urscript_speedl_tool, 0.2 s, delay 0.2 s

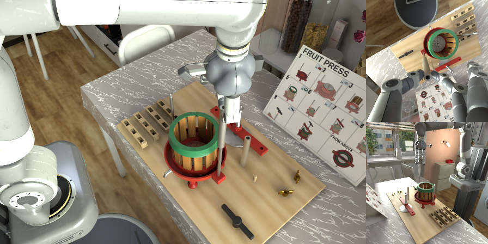R 73 506 467, -1 100 9, -12 -9 99, 12, tips 0 -18 175, 30 103 173, 0 18 177, -30 109 170. Camera 899, -4 76 65, 100 5 0

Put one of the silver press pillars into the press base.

speedl(in_tool([0.000, -0.008, 0.102, 0.00, 0.00, 0.00]), a=5)
rq_move(255)
set_thumb([0.000, 0.000, 0.000])
set_index([0.000, 0.000, 0.000])
set_middle([0.000, 0.000, 0.000])
set_ring([0.000, 0.000, 0.000])
